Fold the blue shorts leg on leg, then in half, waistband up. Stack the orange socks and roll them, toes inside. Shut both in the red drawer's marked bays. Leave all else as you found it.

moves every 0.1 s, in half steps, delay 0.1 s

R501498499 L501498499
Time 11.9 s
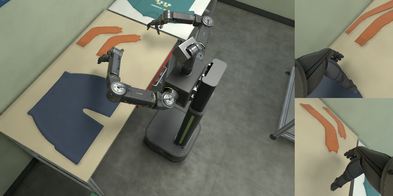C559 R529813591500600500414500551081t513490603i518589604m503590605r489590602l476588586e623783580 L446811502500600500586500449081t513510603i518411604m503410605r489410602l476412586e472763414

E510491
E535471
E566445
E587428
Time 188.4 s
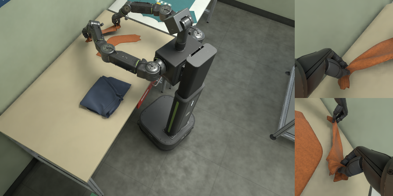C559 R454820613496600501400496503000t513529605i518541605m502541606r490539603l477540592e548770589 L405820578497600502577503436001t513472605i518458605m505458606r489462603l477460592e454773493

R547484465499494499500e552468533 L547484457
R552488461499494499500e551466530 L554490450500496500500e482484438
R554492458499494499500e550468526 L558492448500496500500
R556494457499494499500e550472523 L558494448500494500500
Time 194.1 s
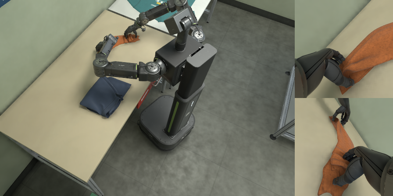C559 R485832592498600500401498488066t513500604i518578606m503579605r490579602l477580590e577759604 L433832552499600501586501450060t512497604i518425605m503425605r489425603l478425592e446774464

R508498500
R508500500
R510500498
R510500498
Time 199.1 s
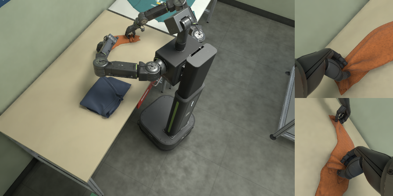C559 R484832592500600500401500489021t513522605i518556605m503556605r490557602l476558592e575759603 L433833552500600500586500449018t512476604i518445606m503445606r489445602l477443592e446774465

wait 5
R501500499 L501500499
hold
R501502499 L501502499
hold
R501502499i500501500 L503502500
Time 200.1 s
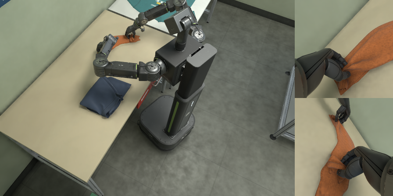C559 R484833592500600500401500489021t513523605i518556605m503556605r490557602l476558592e575759603 L433833552500600500586500449018t512476604i518445606m503445606r489445602l477443592e446774465

R501502499t500500499 L503502500
L501504499
L501502499m500500499
hold
hold
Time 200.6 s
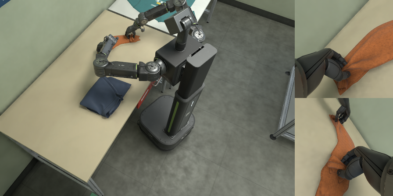C559 R484833592500600500401500489021t513522604i518556605m503556605r490557602l476558592e575759603 L433833552499600500586500449018t512476604i518445606m503446605r489445602l477443592e446775465

Rm500500501
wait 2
R503502500t499493500i499509500m500508500r500506500l500507500 Lt500507500i500494499m500494500r500494500l500494500
R506502500t500487500i499516500m500516500r500510500l501511500 Lt500515500i499486499m500488500r500488500l500489500
R508502500t500482500i499524499m500523499r500515500l500516499 Lt501522500i499479499m500484501r501488500l499484500
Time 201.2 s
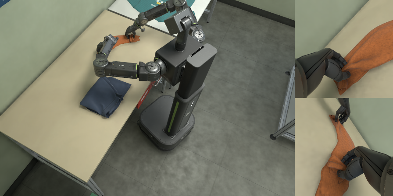C559 R484833592500600500401500489027t512520604i517559605m503559605r490560602l476561592e575759603 L433833552500600500586500449023t512478604i518443605m503443605r489442602l476440592e446775465

R508500500t500478500i500527498m500526499r500514501l500516497 Lt501523499i499478499m500484501r501486500l501489500
R510500498t500486500i500524496m500524497r500514500l500512497 Lt501519498i500491500m500491500r500491500
R510500498t500493500i500516496m500517497r500509499 L501500499i501500501
R510500498i501499501r500505499 L501500499t500505499i501505501
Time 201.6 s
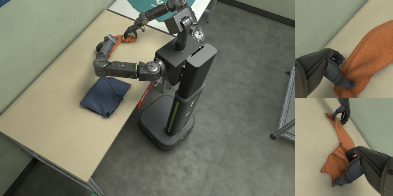C559 R485833592500600500401500489078t512498604i517590603m503588603r490578603l477580590e576759603 L433834552500600500586500449066t513503603i517422604m503426605r490427602l477427592e446775465

R510500501i501490503m500500501l500501500 L501500499t499500500l500499500
R510500501i501488503m500491503 Lt499497500
R511502500m500488503 L503502500t499495501l500499500
R510502498i500495501m500490502 Lt500494501l500498500
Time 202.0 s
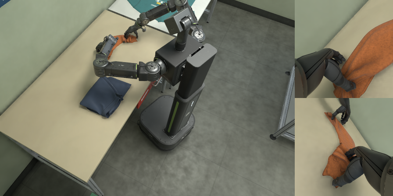C559 R486833592500600500401500489075t512498604i518583605m503588604r490581602l477582589e577759604 L433834552500600500586500449065t513504603i518426605m503426605r489426602l477426592e446775465

R510502498m500492501 L501502499t500493501
R508504500m500494501 Lt500493500
R508504500m500495500 Lt500494500
R508502500m500496500 L500502500t500495500
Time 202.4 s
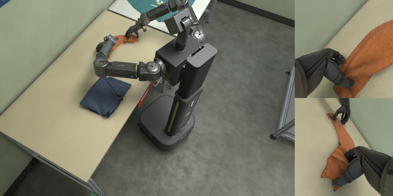C559 R488833592499600500401499489070t513498604i518580605m503581605r490581602l477581589e578759604 L433834552500600500586500449058t512497604i518426605m503426605r489426602l477426592e446775465

R511502500 Lt500496500
R511504500
R511502500m500497501 Lt501497501
R508502500 Lt501497501
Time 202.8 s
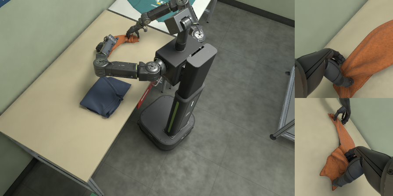C559 R489833592499600500401499489069t513498604i518579605m503580605r490581602l477581589e580759604 L433834552500600500586500449056t512495604i518426605m503426605r489426602l477426592e446775465

Ri500501500 L501500499
Rm500498500
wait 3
R501496499i499501500 L500494500
R501486499 L500484500t501499500
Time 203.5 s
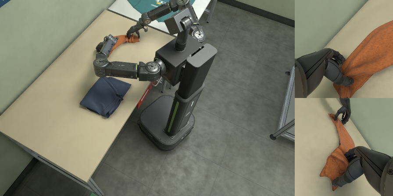C559 R490833593499600500401499489070t513498604i518580605m504580605r490581602l477581589e580759605 L433834552500600500586500449055t512494604i518426605m503426605r489426602l477426592e446775465

R501470499 L501468499
R503458500501498499500m499500500 L503452497t500501500
R511452503i501500500m500502500 L507442487501510501500t500502500
R520454505500498500500 L508442477500524500500
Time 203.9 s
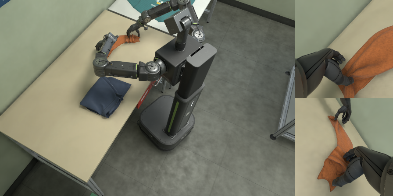C559 R490828593500600500401500489069t513498604i517581605m503578605r490581602l477581589e581757604 L433828552500600500586500449054t513493605i518426605m503426605r489426602l477425592e446773464

R528460511500498500500 L511448463500534500500
R536466515500496500500m500501500 L512454453500538500500
R539476518e540496505 L509464450500538500500
R539484518499496499500e535496504 L505474452500538500500
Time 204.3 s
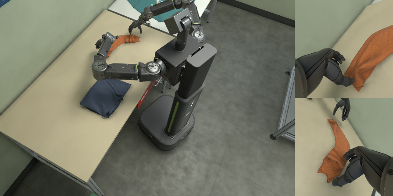C559 R495821595500600500401500487070t513498604i518581605m503580605r490581602l477581589e587755605 L435819546499600500574501433056t513495605i518426605m503426605r489426602l477425592e445770455

R534490516499496499500e533502504 L502482455500538500500
R531492514 L501486456500538500500
R531494514500496500500 L499488458499538499500
R530496512 L498492459499536499500
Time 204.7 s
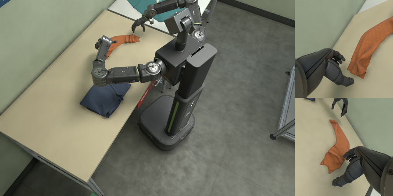C559 R500820598500600500401500485070t513498604i518581605m503581605r490581602l477581589e594755606 L435816539499600500559501419056t513495605i518426605m503426605r489426602l477425592e447769443

R524498509 L498494468501528499500
R516498507500498500500 L498498479501518499500
R509500503 L500500489500510500500
L500500494
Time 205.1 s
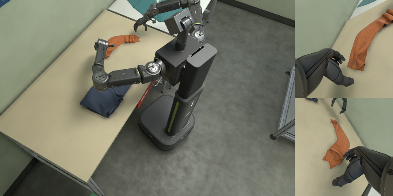C559 R504819600500600500401500483070t513498604i518581605m503581605r490581602l477581589e598756606 L434815533500600501543501410056t513495605i518426605m503426605r489426602l477425592e449770436

hold
R503498500 L501498499
hold
R501498499 Lt500497500i500503500m500503500r500503500l500502500
R497498494 L504498507t500492500i500508500m500508500r500508500l500507500
R490498490499502499500 L507500515500502500500t500488500i500512500m500512500r500512500l500510500e495494520
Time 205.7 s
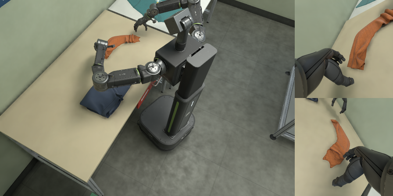C559 R504819600500600500401500483070t513498604i518581605m503581605r490581602l477581589e599756606 L434816532499600500542501409056t513495605i518426605m503426605r489426602l477426592e449770435

R477496483497504497500 L512500531500506500500t500489500i500512500m500512500r500512500e492488531
R466496478497504497500 L514502544499508499500t500497500i500502500m500501500r500505500e488494547
R456496471499506496500 L518502556499510499500t501486497i500507499m500503499r500504500l499504499e487496560
R450496468497506494500 L520504563500510500500t500498500i500503500m500503500l500502500
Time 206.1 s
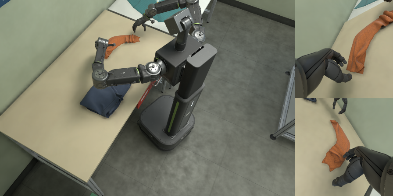C559 R501819598502600499401502485070t513498604i518581605m503581605r490581602l477581589e594756606 L435816537500600500539500408031t513483605i518439605m503438605r489440602l477436592e448769440

R449498470497506494500 L521506565500512500500t500496500m500502500l500503500
R447498471496506496500 L524508565500512500500t501487496i500509498m500505499l500501500
R446500473497506497500 L524510565501510499500t499500500i500501500m500501500
R443504476497508497500e435498481 L524514565501508501500t499504501i500498501
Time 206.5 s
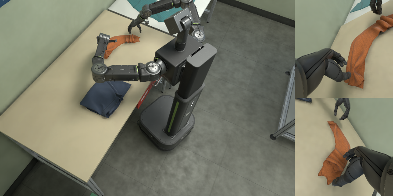C559 R492819592505600496401505488070t513498604i518581605m503581605r490581602l477581589e584754604 L439817548500600499533499406021t513476604i518444605m503441605r489441602l477440592e446768451

R439510477e432502479 L524522565501508501500i500495501m500500501
R439518480499506499500 L524530562501508501500
R446524481499506499500 L522536558
R459532485499506499500 L521540551501506501500e505514555
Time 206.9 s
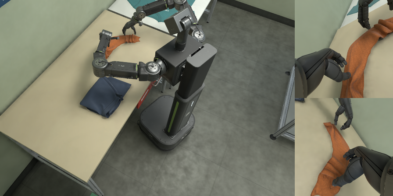C559 R482820589507600495401507492070t513498604i518581605m503581605r490581602l477581589e572754601 L442820558500600499528499404024t512479604i518443605m503442605r489441602l477440592e446770462

R476538488 L519546538
R490544490 L513546527
R500538494500502503500 L509538514
R504530496 L507528507
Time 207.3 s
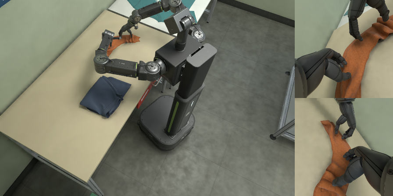C559 R475827586508599493400508494070t513498604i518581605m503581605r490581602l477581589e565757599 L445829567500600499525499403024t512479605i518442605m503442605r489441602l477440592e446773470

R504516496 L504516501
hold
hold
hold
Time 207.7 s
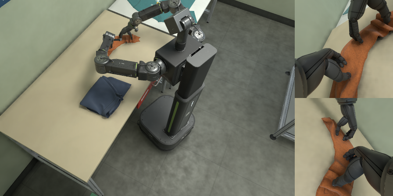C559 R475831586507600493400507495070t513498604i518581605m503581605r490581602l477581589e565759599 L446833568500600500525500403024t512479605i518442605m503442605r489441602l477440592e447775472

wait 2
L503500500
hold
L503502500
L501502499
L501502499
L501502499m500499500
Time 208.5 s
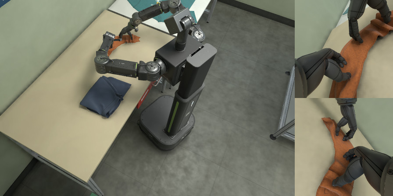C559 R475831586507600493400507495070t513498604i518581605m503581605r490581602l477581589e565759599 L446833568500600500525500403024t512479605i518442605m503442605r489441602l477440592e447775472

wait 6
R503498500 Lt501500500
hold
R507500501 Li500499501
R510500501
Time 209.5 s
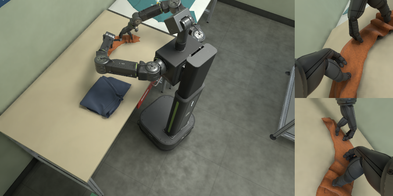C559 R475831586507600493400507495070t513498604i518581605m503581605r490581602l477581589e565759599 L446833568500600500525500403024t513479605i518442605m503442605r489441602l477440592e447775472

R513500501 Lm501499501
R516500501
R518500501 Li499499500
R521500501
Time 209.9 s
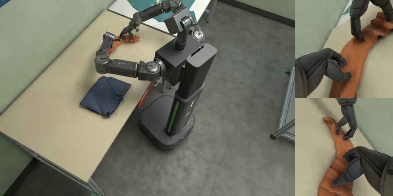C559 R477831586507600493400507495071t513498604i518581605m503581605r490581602l477581589e566759600 L446833568500600500525500403025t513479605i518442606m504442606r489441602l477440592e447775472

R524500501 Lt500501500i500499499m500499500
R527500501
R527498501e516488504 Lm499498500
R527498501e516490504
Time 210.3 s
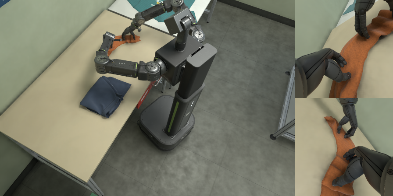C559 R481831587507600493400507495071t513498604i518581605m503581605r490581602l477581589e569758601 L446833568500600500525500403025t513480604i518442605m504442605r489441602l477440592e447775472

R527498501
R526498502
R527500501
R527500501 Li500500501
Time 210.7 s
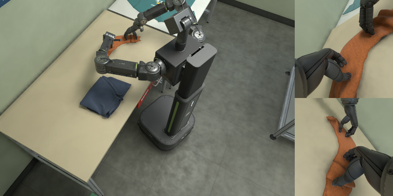C559 R486831587507600493400506495071t513498604i518581605m503581605r490581602l477581589e573756602 L446833568500600500525500403026t513480604i518441605m503441605r489441602l477440592e447776472

R527500501 Lm500499501
R527498501
R527498501
R527498501
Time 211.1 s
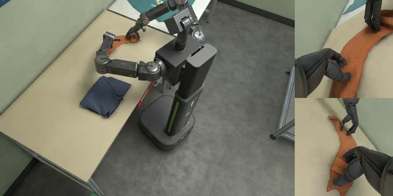C559 R490831587507600493400506495071t513498604i518581605m503581605r490581602l477581589e577755603 L446833568500600500525500403025t513480604i517442606m503441605r489441602l477440592e447776472

R527500501
R527500501
R527500501
R527500501 Lm500499500
